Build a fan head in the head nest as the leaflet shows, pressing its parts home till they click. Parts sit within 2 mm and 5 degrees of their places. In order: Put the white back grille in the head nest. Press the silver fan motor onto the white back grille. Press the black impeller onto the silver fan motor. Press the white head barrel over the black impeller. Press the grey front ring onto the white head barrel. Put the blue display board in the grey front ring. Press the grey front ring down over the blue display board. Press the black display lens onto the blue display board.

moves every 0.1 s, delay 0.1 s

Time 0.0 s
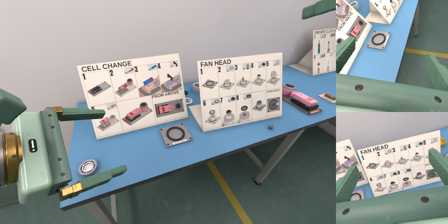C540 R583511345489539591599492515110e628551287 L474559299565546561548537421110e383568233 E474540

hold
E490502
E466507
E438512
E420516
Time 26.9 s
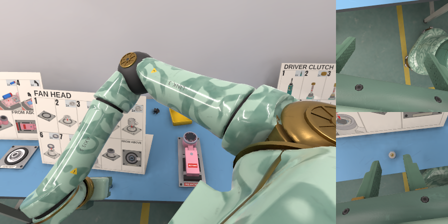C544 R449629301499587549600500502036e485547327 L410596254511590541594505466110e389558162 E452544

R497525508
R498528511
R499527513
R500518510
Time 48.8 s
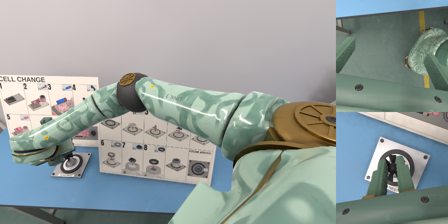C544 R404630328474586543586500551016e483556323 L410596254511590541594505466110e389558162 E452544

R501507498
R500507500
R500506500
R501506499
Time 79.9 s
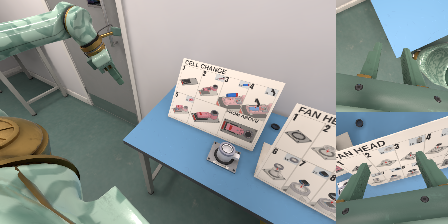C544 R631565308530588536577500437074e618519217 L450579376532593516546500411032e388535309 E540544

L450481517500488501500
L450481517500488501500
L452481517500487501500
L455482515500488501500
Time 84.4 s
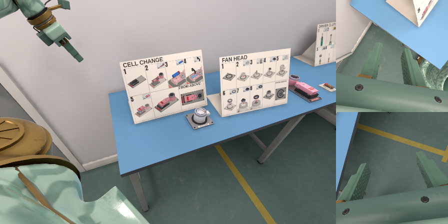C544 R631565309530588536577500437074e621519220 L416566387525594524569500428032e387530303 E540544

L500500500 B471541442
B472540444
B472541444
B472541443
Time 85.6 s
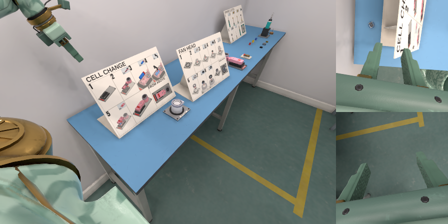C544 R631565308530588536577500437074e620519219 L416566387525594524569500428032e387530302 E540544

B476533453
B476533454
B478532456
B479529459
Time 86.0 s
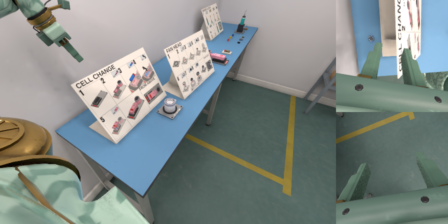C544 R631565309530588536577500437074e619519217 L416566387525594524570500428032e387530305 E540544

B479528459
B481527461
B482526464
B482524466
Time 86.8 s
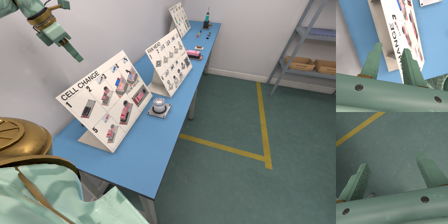C544 R631565308530588536577500437074e618519217 L416566387525594524569500428032e386530305 E540544

B489515478
B490514480
B491512483
B493510486
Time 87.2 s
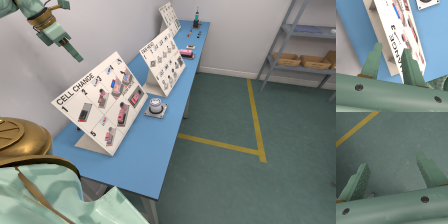C544 R631565308530588536577500437074e619519218 L416566387525594524569500428032e387530304 E540544

B494508488
B495506491
B496504494
B498503496
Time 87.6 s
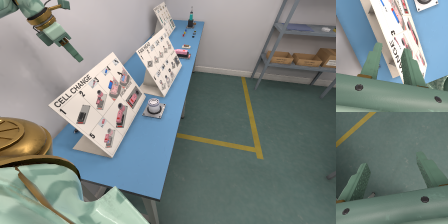C544 R631565308530588536577500437074e618519217 L416566387525594524569500428032e386530304 E540544

hold
hold
hold
hold
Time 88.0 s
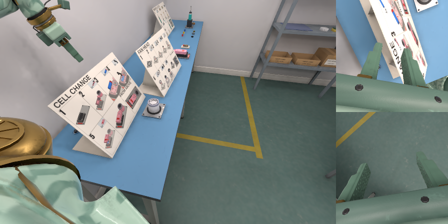C544 R631565308530588536577500437074e618519217 L416566387525594524569500428032e386530304 E540544

hold
hold
L491505495498503502500
L480513490497507504500
L470524487495509506500
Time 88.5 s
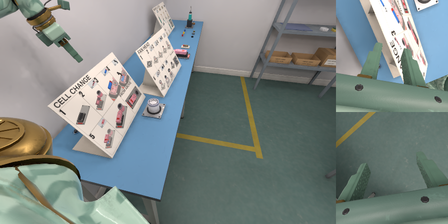C544 R631565308530588536577500437074e618519217 L413568385523595521567500426032e386529303 E540544

L465533485494510508500
L467540485494507509500
L471545486494504509500
L476547487494502508500e499506500
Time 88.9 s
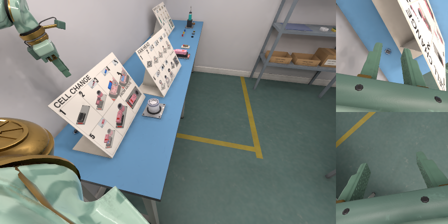C544 R631565308530588536577500437074e618519217 L401580380516598512558500419032e385528301 E540544

L480549489495500507500e499510501
L484550490496499506500
L487550489497499506500
L490551487497502505500
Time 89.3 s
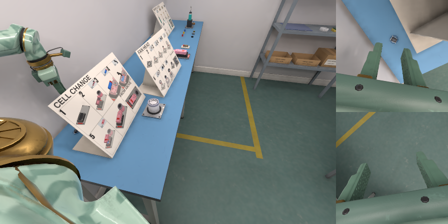C544 R631565309530588536577500437074e618519217 L391605374505600503557500418032e385532302 E540544

L493549485498506504500
L495544484499510503500
L498538484500512501500
L500529488500510500500
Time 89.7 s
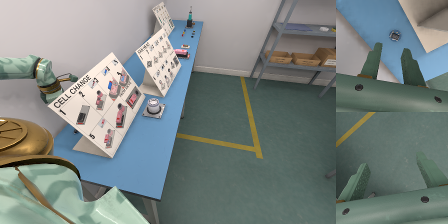C544 R631565308530588536577500437074e618519217 L389624368500600500550500413032e386535304 E540544

L500521494500506500500
L500511498
L500503499
Le498504497
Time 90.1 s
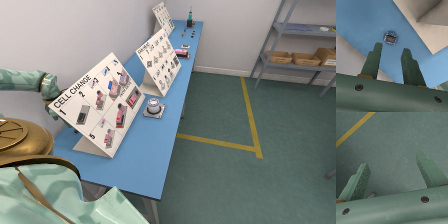C544 R631565308530588536577500437074e618519217 L389633365500600500541500409032e387537306 E540544

hold
hold
L499506500500502500500
L498514500500504500500
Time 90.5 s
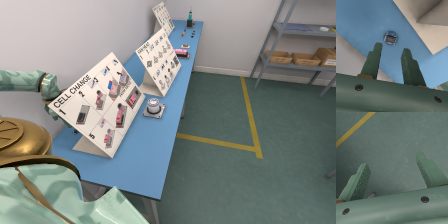C544 R631565308530588536577500437074e618519217 L389633365500600500541500409032e386537305 E540544

L498518500500504500500
L499518500501503500500
L499519500
L500518500
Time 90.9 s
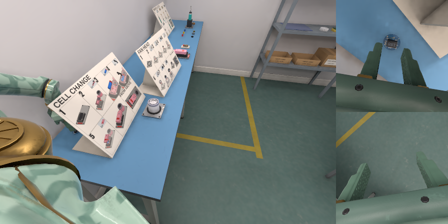C544 R631565308530588536577500437074e618519217 L388640365500600500536500407032e388540309 E540544

L499513500
L499507500
L500502499
hold
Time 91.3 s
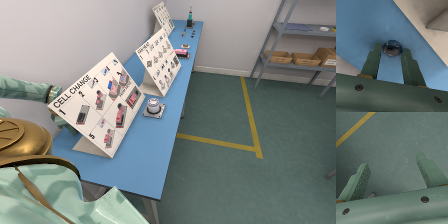C544 R631565308530588536577500437074e618519217 L388647365500600500536500407032e390542312 E540544

hold
hold
L499500500
L499501500499501500500
hold
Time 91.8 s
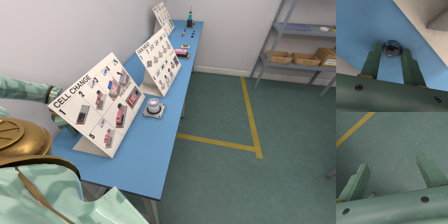C544 R631565308530588536577500437074e618519217 L388647365500600500535500406032e390542312 E540544

hold
hold
L500499499500500500468
hold
hold
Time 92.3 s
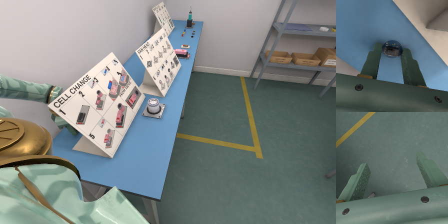C544 R631565308530588536577500437074e618519217 L388647365500600500535500406030e390542312 E540544

hold
hold
hold
L500492500
L500481501501499500500
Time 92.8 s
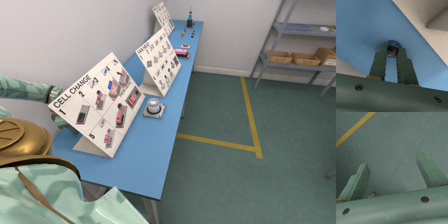C544 R631565308530588536577500437074e618519217 L388646365500600499535499406017e390542312 E540544

L499466502501496500500
L500454505500493500500
L501449509499490500500
L503449512499487500500
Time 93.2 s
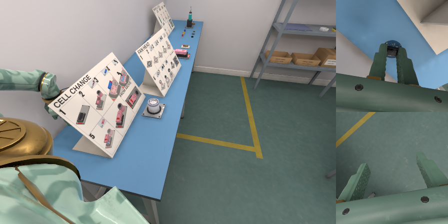C544 R631565308530588536577500437074e618519217 L388628368500600500544501410017e386536305 E540544

L504449514500486500500e497493494
L505450515500488500500
L507450516500491499500
L509451516499494499500
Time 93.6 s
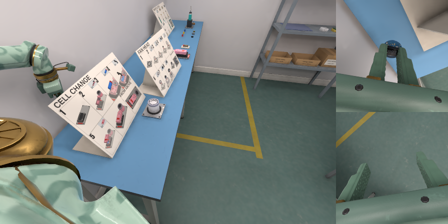C544 R631565309530588536577500437074e618519217 L390609373500600501558501419017e385533304 E540544

L513451515499496500500
L516451514500499500500
L521453512501502499500e507498511
L526457509501504499500e507501511
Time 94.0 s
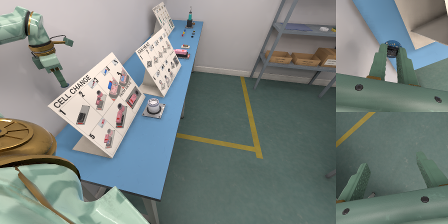C544 R631565308530588536577500437074e618519217 L395587380500600501561501421017e388530307 E540544

L536464506501506498500
L543473504501507498500
L549487502501509498500
L552500502500511498500
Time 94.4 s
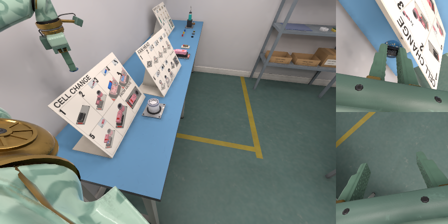C544 R631565308530588536577500437074e618519217 L412573383502600503554501416017e391531312 E540544

L551510505500513498500
L549517507500514499500
L547522509500514500500
L546524511500514500500
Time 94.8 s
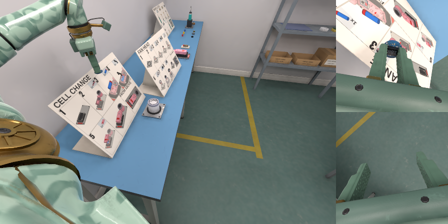C544 R631565308530588536577500437074e618519217 L436580386504600501534500406017e400541323 E540544

L543526513501514500500
L541528514501514501500
L540530515500514501500
L539531516500514501500
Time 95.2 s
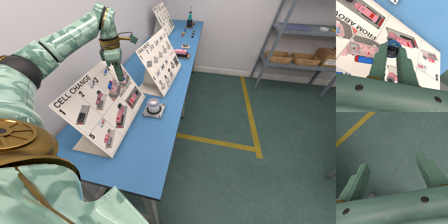C544 R631565308530588536577500437074e618519217 L452591391504600500516500401017e409550331 E540544

L538533516501514501500
L536534515501513501500e533511512
L533536515501513501500e534509511
L530538516502512501500e534509509
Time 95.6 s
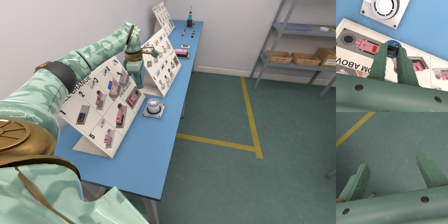C544 R631565308530588536577500437074e618519217 L468606398502600499495499400017e425558338 E540544

L526539514502510501500
L521537512501508501500
L513531508501505500500
L506524504501502500500
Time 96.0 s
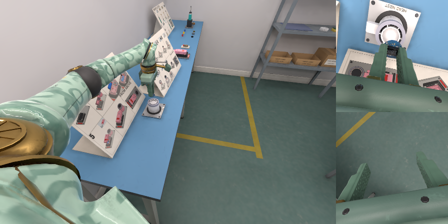C544 R631565308530588536577500437074e618519217 L479622404500600499481499402017e441562342 E540544

L500513502501501500500
L499504501
hold
hold
hold
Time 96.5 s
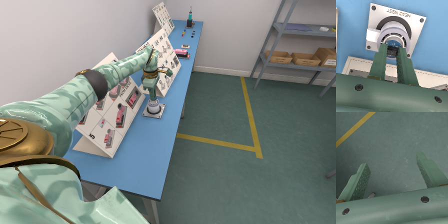C544 R631565308530588536577500437074e618519217 L480627405500600500479500402017e445565341 E540544

hold
L499499499
hold
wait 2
L499503499
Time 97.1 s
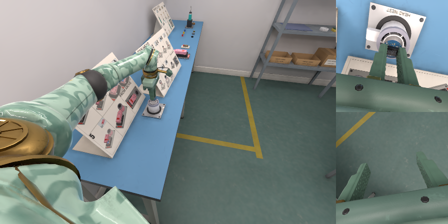C544 R631565308530588536577500437074e618519217 L479627405500600500480500402017e445565341 E540544

L498507498500501500500
L498510498
L499510499
L500509500
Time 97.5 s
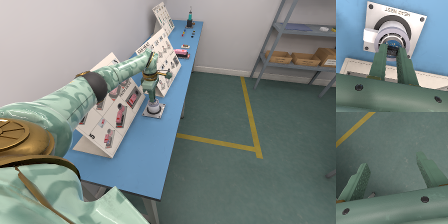C544 R631565308530588536577500437074e618519217 L479630404500600500479500402017e444566341 E540544

L500509500
L500506500
L499504499
hold
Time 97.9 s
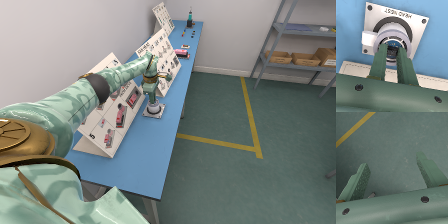C544 R631565309530588536577500437074e618519217 L479633405500600500479500402017e446567341 E540544

hold
L499501500
L499499499500500500510
L500498499500500500507
hold
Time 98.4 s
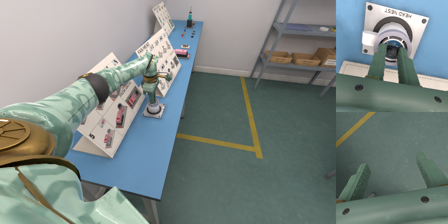C544 R631565308530589536577500437074e618519217 L479633404500600500479500402027e445567341 E540544

hold
hold
hold
hold
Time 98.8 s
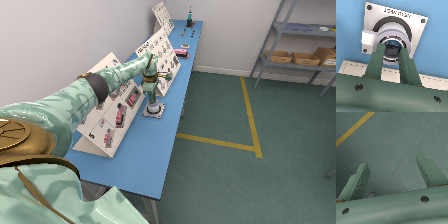C544 R631565308530588536577500437074e618519217 L479632404500600500479500402024e445567341 E540544

L499499500
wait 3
R502500488500501500480 L499488499
R504500475500502500500 L498475496500499499500
R508499461500503500500 L495463488499495494500
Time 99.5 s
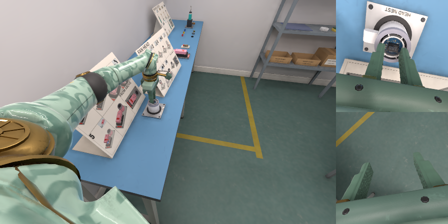C545 R631566305530588536577500436054e619519215 L479629404500600500479500402024e444566341 E540544

R510499453499504501500 L492456480498490490500
R510498450499504501500 L493454476497488488500
R510499450500503500500 L496454476497489487500
R512500450500502500500 L501453476498489487500e465491487
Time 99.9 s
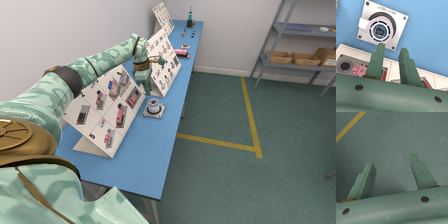C544 R636565286531589534573500432054e623520198 L477611396515599500493501400024e428561339 E540544

R512500450499502500500 L506453476499489487500
R512499450499502500500 L510455478499489487500
R513499451499502500500 L511458480500489488500
R513499450499502501500 L508466481500491490500
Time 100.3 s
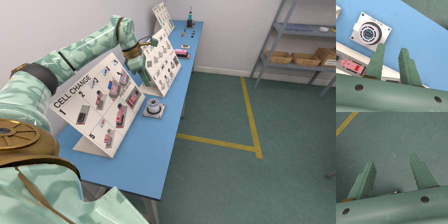C544 R641565264533588533571500430054e623524177 L480591387533594504510501400024e415556333 E540544

R512498450499502501500 L504476484500494493500
R511498451499502500500 L501487491499497496500
R512497451 L500496497499499498500
R512497453500501500500
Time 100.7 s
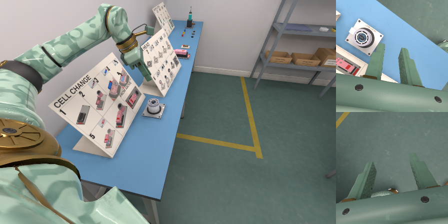C544 R646564243533589532569500428054e618531159 L481583382540591507518500402024e409553330 E540544

R511497456499501500500
R509498463499502500500 L500499500
R507498473
R504499485
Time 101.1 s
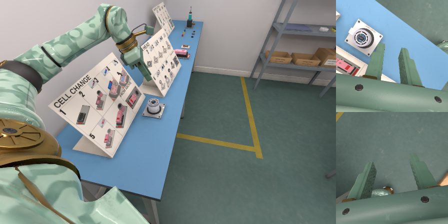C544 R651564225533589531568500427054e611541144 L481583382540591507518500402024e409553330 E540544

hold
hold
hold
B500499501
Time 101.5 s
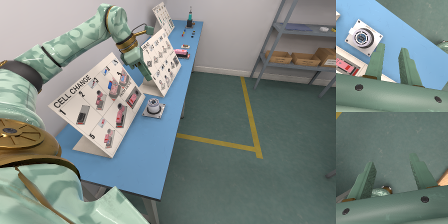C544 R651563224533589531568500427054e610541144 L481583382540591507518500402024e409553330 E540544

B502498504
B504495509
B506492513
B508490518
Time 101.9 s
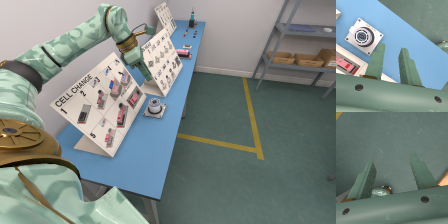C544 R651563224534589531568500427054e610541143 L481583382540591507518500402024e409553330 E540544

B510487523
B512485527
B514482532
B516480536
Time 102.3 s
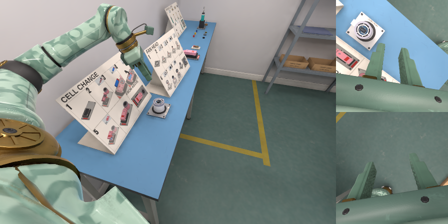C544 R651563224533589531568500427054e611541144 L481583382540591507518500402024e409553330 E540544

B518478540
B520475544
B521473547
B523471552
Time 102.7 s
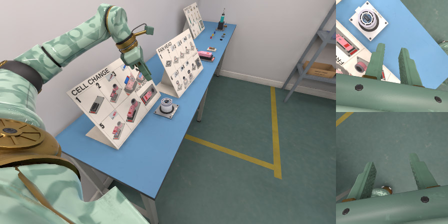C544 R651563224533589531568500427054e607541142 L481583382540591507518500402024e409553332 E540544

B525470555
B527468558
B529466562
B529465564
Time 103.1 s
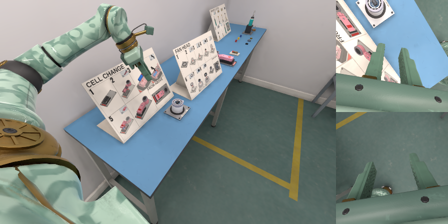C544 R651563224533589531568500427054e607541141 L481583382540591507518500402024e409553332 E540544

B530463566
B532462569
B533462570
B534460572
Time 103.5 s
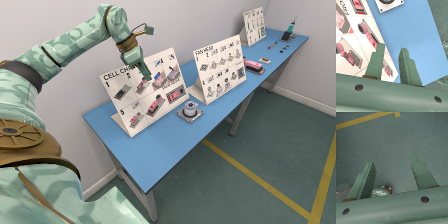C544 R651563224533589531568500427054e606541141 L481582382540591507518500402024e409553333 E540544

B534459574
B535459576
B536459577
B536459576
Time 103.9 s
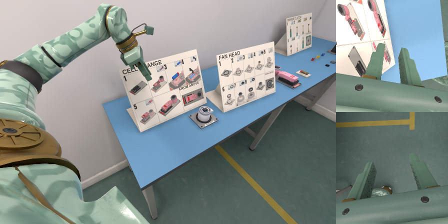C544 R651564224533589531568500427054e606541141 L481582382540591507518500402024e409553333 E540544

B536457577
B536457577
B536458577
B535459576
